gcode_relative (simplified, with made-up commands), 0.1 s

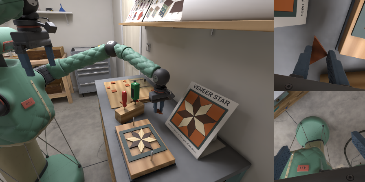R 429 -206 410, 0 0 -100, 0 -100 0, 110. L 896 -23 99, 0 0 -100, -93 -37 0, 28. Camera 783 -668 553, -2 89 -45, 100 2 0

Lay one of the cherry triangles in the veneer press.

T2 G91 G1 X-5.2 Y-22.3 Z-0.4 A0.0 B0.0 C0.0 S1.0
